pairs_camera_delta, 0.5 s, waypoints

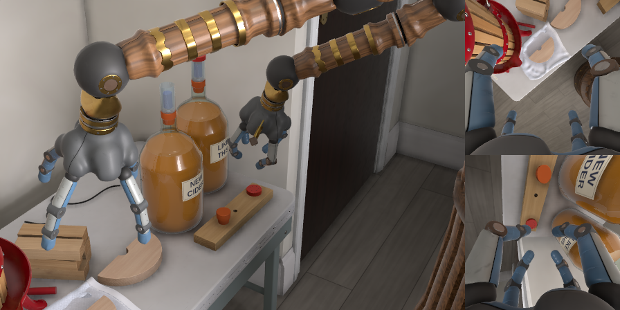R 54 -12 1728, -23 64 74, -40 -75 52, 67, tips 0 -45 179, 41 0 179, 0 41 179, -41 0 179. L -243 85 1134, -19 74 64, 50 -49 71, 195, tips 0 110 179, 110 0 179, 0 -110 179, -110 0 179. Camera 1084, 1 -85 -52

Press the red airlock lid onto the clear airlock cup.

R: position x=+21 y=+65 z=+64 rotation rx=-2.2 ry=+7.1 rz=+6.1 grip=-18 thumb thumb_x=+0 thumb_y=+9 thumb_z=-3 index index_x=-12 index_y=+0 index_z=-5 middle middle_x=+0 middle_y=-12 middle_z=-5 ring ring_x=+11 ring_y=+0 ring_z=-4 | L: position x=+1 y=-1 z=+1 thumb thumb_x=+0 thumb_y=+0 thumb_z=+0
